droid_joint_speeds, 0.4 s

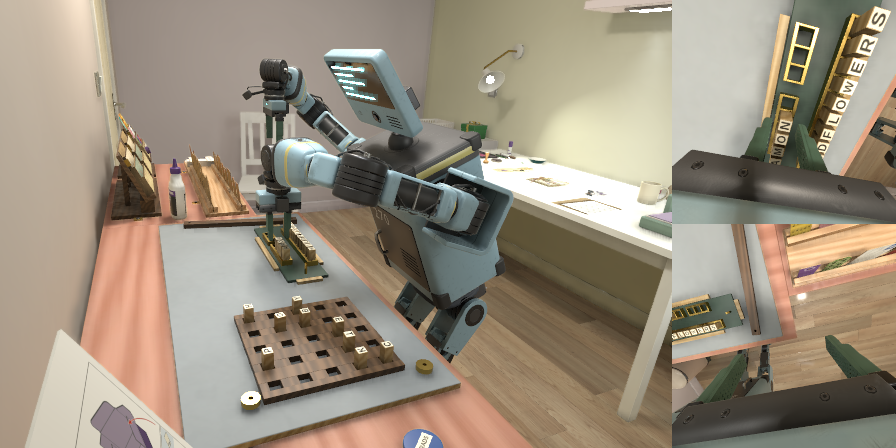R joints 168 62 -105 105 -55 116 -132, 365 -350 1257, 0 0 -100, 0 -100 0, 110. L joints 133 13 -98 94 -71 86 -11, 452 3 1060, 0 0 -100, -100 1 0, 33. Torso joints 437. Base. Camera 761 1087 1509, -38 -86 -35, -92 39 4

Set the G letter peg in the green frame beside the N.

[0.00, 0.00, 0.00, 0.00, 0.00, 0.00, 0.00, 0.00, 0.01, 0.40, 0.03, 0.12, -0.03, 0.13, -0.71, 0.70, -0.001, 0.000, 0.000, 0.000]
